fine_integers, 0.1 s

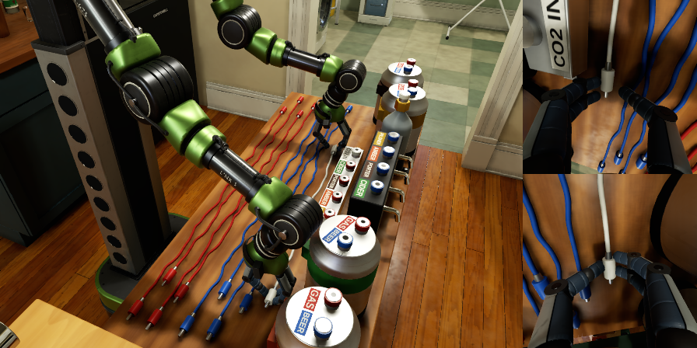R 577 -337 15, 13 0 -99, 99 4 13, 10, tips 0 -15 142, 12 13 146, -12 13 146. L 546 238 21, 20 1 -98, -98 -6 -20, 24, tips 0 21 145, 12 -21 146, -12 -20 146. Base. Camera 760 -804 747, -31 71 -63, 92 40 0
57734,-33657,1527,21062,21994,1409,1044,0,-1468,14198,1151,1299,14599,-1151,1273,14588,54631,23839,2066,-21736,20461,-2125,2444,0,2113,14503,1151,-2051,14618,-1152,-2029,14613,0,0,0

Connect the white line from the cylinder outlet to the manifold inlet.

57826,-33610,778,21036,21957,1505,0,0,1122,12858,1152,-984,13444,-1151,-1002,13439,54724,22715,1849,-21749,20472,-2107,2990,0,2648,14706,1151,-2061,14623,-1152,-2062,14623,-9,-3,-1
